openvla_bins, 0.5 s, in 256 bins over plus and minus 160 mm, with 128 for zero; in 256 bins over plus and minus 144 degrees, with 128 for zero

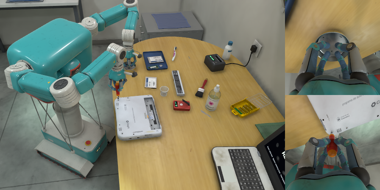R -127 -38 1181, -5 72 69, -85 33 -41, 17, tips 0 -16 121, 14 0 122, 0 14 122, -16 0 122. L -90 -194 1492, -3 72 70, 16 69 -71, 22, tips 0 18 123, 18 0 123, 0 -18 123, -18 0 123. Base. Camera 1674, 3 -72 -69

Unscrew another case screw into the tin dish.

128 122 122 128 127 127 4 128 122 134 135 129 138 130 134 138 121 129 139 128 128 128 128 128 128 44 128 128 128 128 128 128 128 128 128 128 128 128 128 128 128
